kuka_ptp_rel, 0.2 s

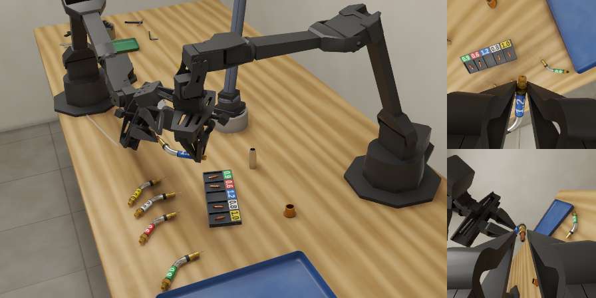R joints 57 26 96 -3 -31 -118, 406 71 202, 52 85 -3, 42 -29 -86, 15. L joints 37 21 67 3 91 -38, 427 181 200, -1 -6 -100, 96 27 -3, 13. Camera 1176 711 789, -72 -45 -53, -51 86 -5

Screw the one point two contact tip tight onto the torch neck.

R: PTP_REL {A1 -0.06, A2 0.00, A3 0.00, A4 -0.02, A5 -0.05, A6 0.09}
R: GRIP(0.0)
L: GRIP(3.0)
